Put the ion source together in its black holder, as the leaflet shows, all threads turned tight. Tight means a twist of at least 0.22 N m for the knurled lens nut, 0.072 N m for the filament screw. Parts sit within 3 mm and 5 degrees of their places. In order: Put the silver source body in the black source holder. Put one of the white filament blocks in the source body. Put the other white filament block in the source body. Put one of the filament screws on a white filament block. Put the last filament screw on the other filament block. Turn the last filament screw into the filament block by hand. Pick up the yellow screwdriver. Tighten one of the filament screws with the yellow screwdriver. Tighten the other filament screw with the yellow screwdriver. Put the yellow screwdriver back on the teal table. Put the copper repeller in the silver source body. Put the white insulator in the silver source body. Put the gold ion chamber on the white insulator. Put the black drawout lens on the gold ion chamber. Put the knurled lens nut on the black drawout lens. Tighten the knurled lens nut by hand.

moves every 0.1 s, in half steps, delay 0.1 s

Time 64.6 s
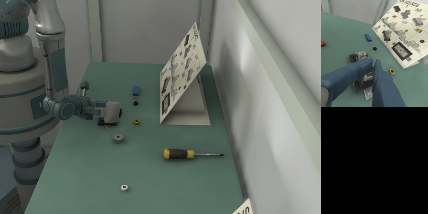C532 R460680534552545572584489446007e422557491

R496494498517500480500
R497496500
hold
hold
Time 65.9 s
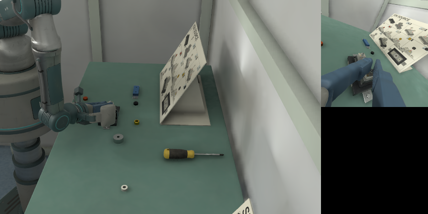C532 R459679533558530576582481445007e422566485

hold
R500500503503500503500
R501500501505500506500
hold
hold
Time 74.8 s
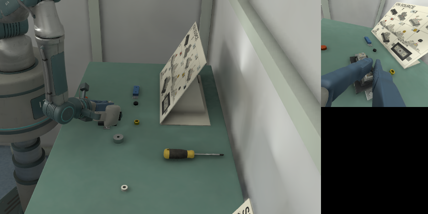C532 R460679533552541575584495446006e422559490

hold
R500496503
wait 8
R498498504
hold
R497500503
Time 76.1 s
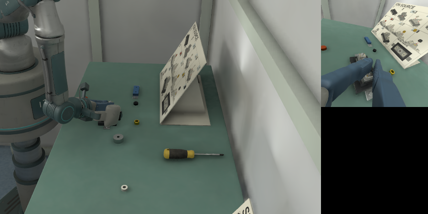C532 R460679533552541575584495446006e422559490

R499502501
R499502501
R500502503
hold
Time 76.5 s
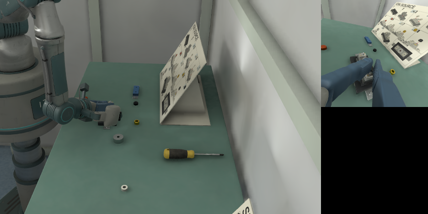C532 R460680533552541575584495446006e422559489

hold
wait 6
R500500503500500500510
R500500503500500500508
hold
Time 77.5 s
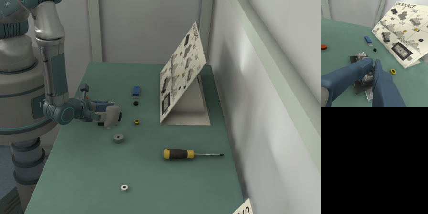C532 R460680533552541575584495446008e423560489

R499498501
hold
hold
R501498501
hold
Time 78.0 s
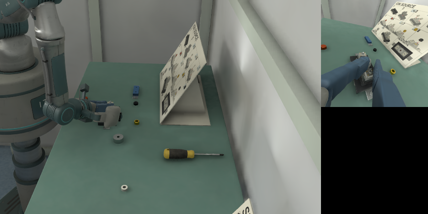C532 R460680533552541575584495446014e422560489

hold
hold
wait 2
R500486500
R503474492500502500530
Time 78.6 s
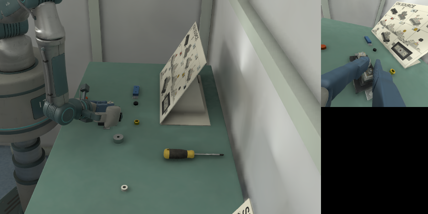C532 R460680533552541575584495446014e423560489

R513470464500512500500
R528476435500522500500
R542486415501528501500
R553492410503530500500
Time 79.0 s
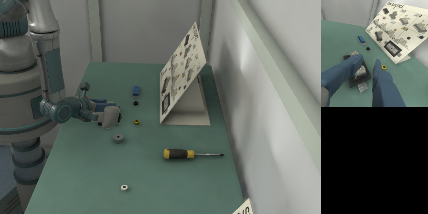C532 R464675524559541570578495437042e419556489

R563498412503534500500
R573498416501536499500
R579498424500536500500
R586498431500536500500
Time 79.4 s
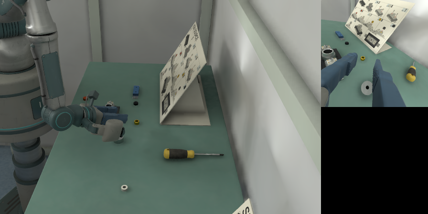C532 R477675506573540556562497421044e417557487

R590498436501536499500
R593498439501536499500
R594496443501536499500
R594496446501536499500
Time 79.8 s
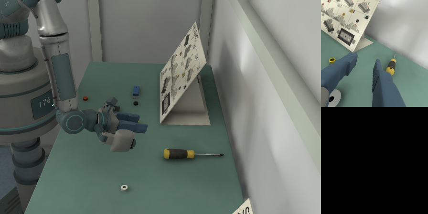C532 R496675492584539538541499409044e422559489

R595498447501536499500
R594502446501536499500
R585512451500532500500
R572524460500528500500
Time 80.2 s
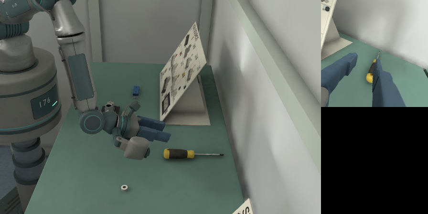C532 R515675481591538518519500402044e430562494

R545530476500518500500
R519526491499510499500
R501514499
R500508503
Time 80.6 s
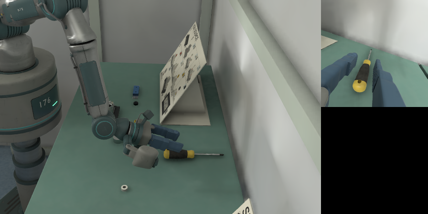C532 R523681476592537508509500400044e436569496

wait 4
R499498501
hold
hold
hold
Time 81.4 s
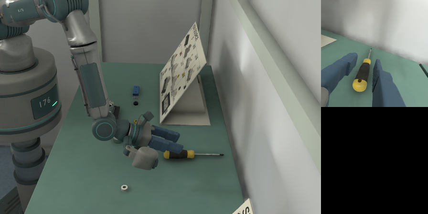C532 R523682476592537508508500400044e436570496

R498506504
R498516504
R500528506
R498534504
R498532504
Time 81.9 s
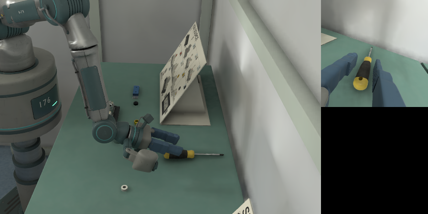C532 R523685476592537508508500400044e437573495

R499522501
R498512504
R498504507
hold
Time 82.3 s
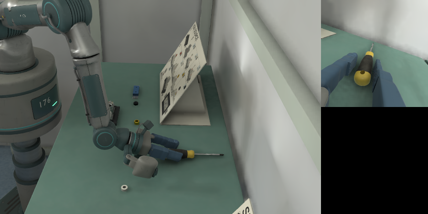C532 R523691476592537508508500400044e438578494

hold
hold
R500498503500500500460
R500498503500500500460
R500498503500500500460
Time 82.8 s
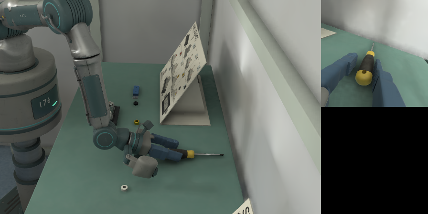C532 R523691477592537508508500400044e439578494

R499496501500500500465
hold
hold
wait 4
R498482504
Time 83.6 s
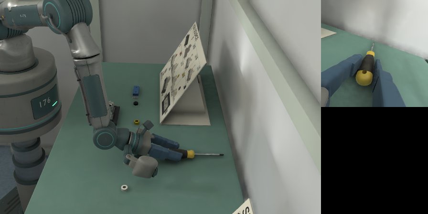C532 R523691477592538508508500400032e439578494

R496464504499500501500
R481436509500498508500
R462420515499496517500
R439424525497494527500
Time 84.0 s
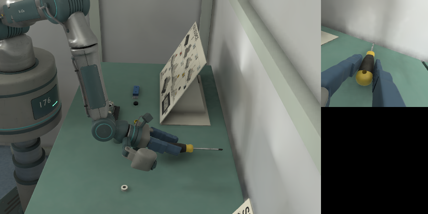C532 R521683478591541508509500400032e437571496

R420442534495492534500
R410456537496492538500
R410460537496492541500
R413462540495492542500
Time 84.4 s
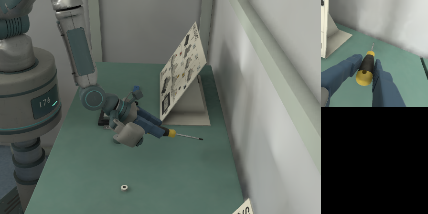C532 R505672484579561510513500401032e427548503

R415464546495492542500
R419464551493492541500
R422462551492492542500
R429462553492492542500
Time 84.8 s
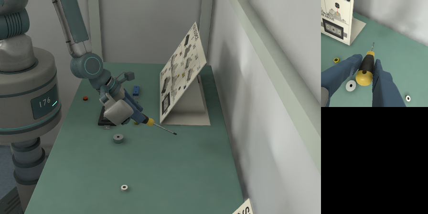C532 R488665493558581511519500402032e417532514

R435464553492492539500
R442466555492492536500
R444466558492492536500
R450462564491494538500
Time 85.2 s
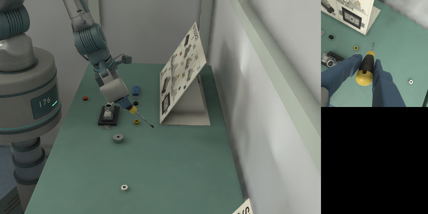C532 R476658504535593509524500403032e409521528

R452462572489494539500
R459460580488492540500
R464460586489492542500
R471458588489492542500
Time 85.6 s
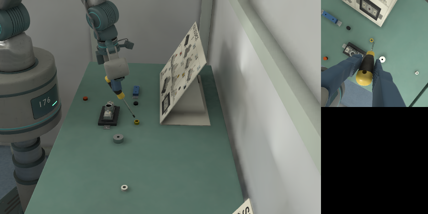C532 R467651518509600502529499404032e404515541

R472458589488492540500
R475458589488494538500
R474462588488494538500
R479478570490494531500
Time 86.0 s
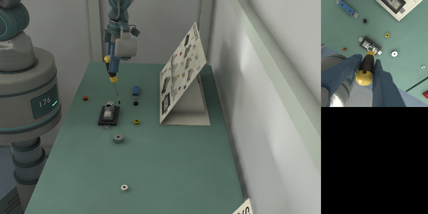C532 R462643536483598493533499406032e405514551

R488496543495496521500
R492504521
R494504508501500504500
R494500505
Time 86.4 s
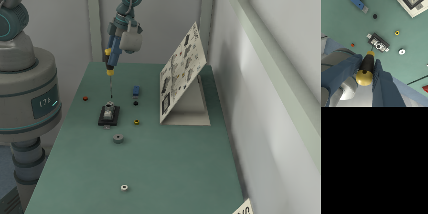C532 R460642544470595489536500407032e410516556

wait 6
R496498498
hold
R497498497
hold
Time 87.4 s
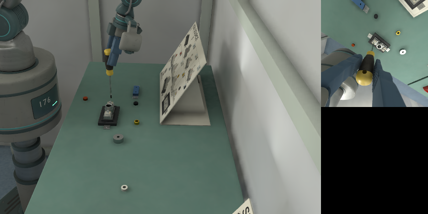C532 R459642544470595489536500407032e410516556

hold
hold
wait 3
R492502497499500501500
R489508494
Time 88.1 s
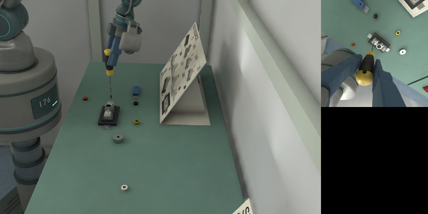C532 R459642544470595489536500407032e410516556

R490510495
R496506498
R497504500
R497504500
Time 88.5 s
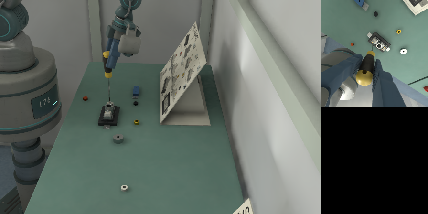C532 R458644543469594488536500407032e411516556

R497506500
R499504499
R499502499503500492500
R499502499507500483500
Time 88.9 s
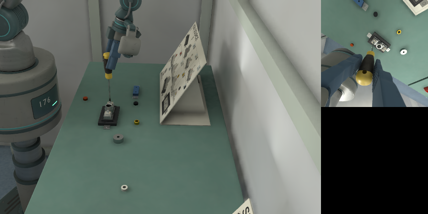C532 R458645543470595488536500407032e412517556

R499502501508500476500
R499502501510500475500
R500502500510500475500
R500502500510500475500
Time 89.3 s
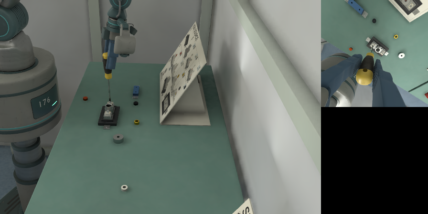C532 R458645543484598493536500407032e405514555

R500502500510500475500
R499502501510500478500
R499502501505502485500
hold
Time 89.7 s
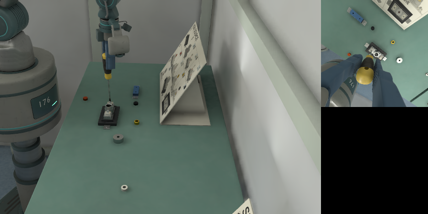C532 R459645543498600499536500407032e398511554

hold
hold
hold
R497502500501500499500
R496502498501502499500
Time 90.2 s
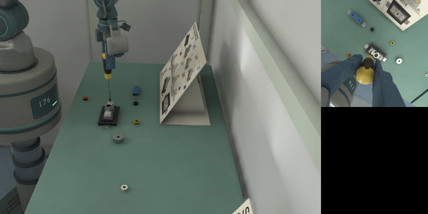C532 R459645543499600499535500407032e396511554

R493502498501514499500
R493502498500528500500
R492502500500538500500
R492502500500536500500
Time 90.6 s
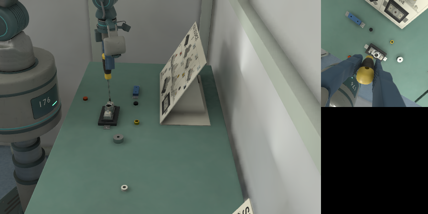C532 R458645543500600500527500404032e396510554

R494498500500518500500
R497494500500496500500
R501490501500472500500
R505488503500450500500
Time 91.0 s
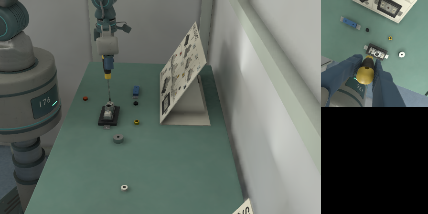C532 R458645543500600500514500401032e395510554

R508492506500420500500
R512496511500396500500
R510498515500382500500
R508498517501378499500
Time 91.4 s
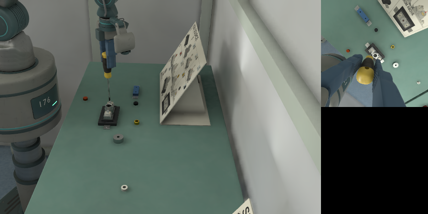C532 R460644544500600500561500421032e396510554

R502498517501378499500
R499496517501378499500
R498496518500378500500
R493498519500378500500
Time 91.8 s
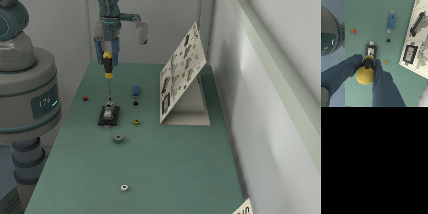C532 R461644547500600500600500495032e396511555

R488498516500378500500
R485498513501378499500
R482496510501376501500
R480498507501376501500
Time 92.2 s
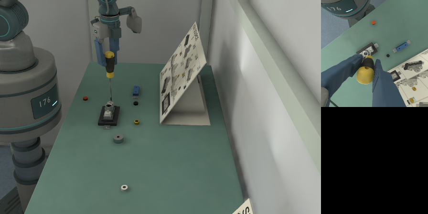C532 R460644551501600500569500573032e395510556

R480496502500378500500
R479498497500378500500
R479498495499378501500
R481498493499378501500
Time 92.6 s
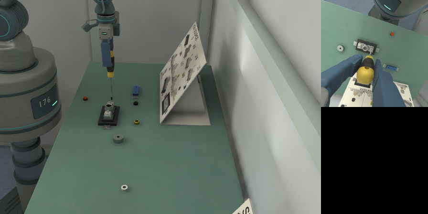C532 R456644551500600501489500599032e392509557

R484496488500378500500
R485496484500376500500
R490498482500376500500
R492498483497382500500
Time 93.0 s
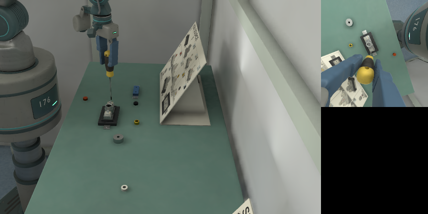C532 R453644549500600501417499556032e390509556

R495498486497404500500
R498498489499430499500
R497498494500462500500
R499498499500484500500
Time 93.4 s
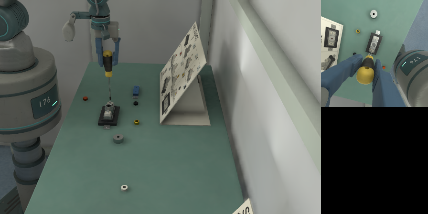C532 R452644546500600500401500487032e390509555

hold
hold
R497496500
hold
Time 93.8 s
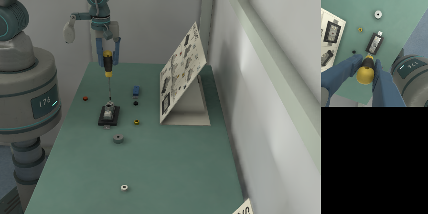C532 R452644546500600500401500484032e390509555

hold
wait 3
R496500496
R495504491
R496508493
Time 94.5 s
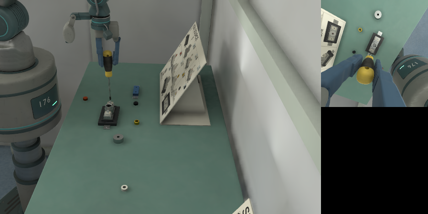C532 R452644546500600500401500484032e390509555

R497508497500502500500
R497504503499520499500
R495502507500542500500
R495502512500574500500
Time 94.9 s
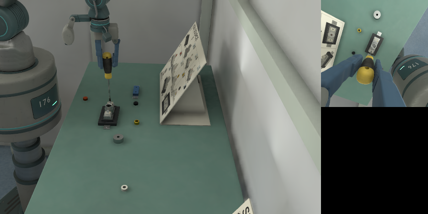C532 R452645545500600500401500488032e391509555

R499502517500598500500
R500502518500612500500
R503500519500614500500
R506500516501614499500
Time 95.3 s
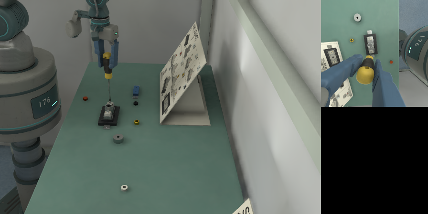C532 R452646548500600499413500549032e391509556

R510500515501614499500
R513500512503614497500
R514500509501614499500
R515500505501614499500
